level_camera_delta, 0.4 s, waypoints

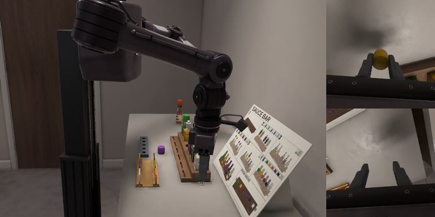R 121 374 706, 0 100 0, -25 0 -97, 50. L 246 476 1429, 0 100 0, -31 0 -95, 30. Base. Camera 1432, 1 27 96, 100 -3 0

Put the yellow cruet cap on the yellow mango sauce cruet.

R501500499500500500500 L477446426500411501470 B500500500
